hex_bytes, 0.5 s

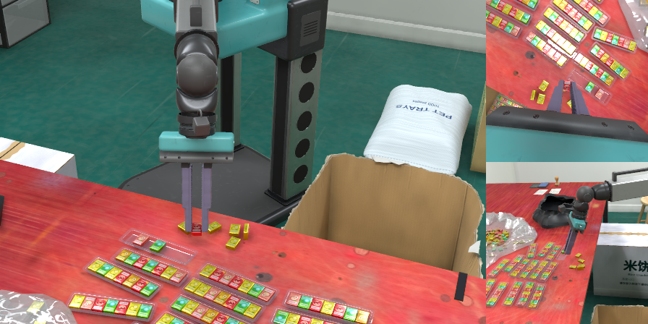R -71 778 1005, 0 94 -34, -100 0 1, 18. Camera 833, 1 54 84, 100 -2 0

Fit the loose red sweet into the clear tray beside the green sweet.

8D697F8B767F811BF5E06
